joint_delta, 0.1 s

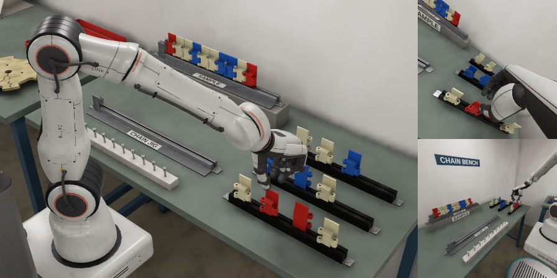R joints 48 -3 127 38 44 -93, 460 -270 151, 4 0 -100, 100 -3 4, 22, tips 22 44 177, 34 88 178, 9 88 178, -14 57 94, -31 56 84. Torso joints 516. Base. Camera -471 -874 1097, 60 53 -60, 65 -76 -2

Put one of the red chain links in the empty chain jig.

R499507501510493493495t500505500i500497501m500495500r500500499l501500501 B500500500
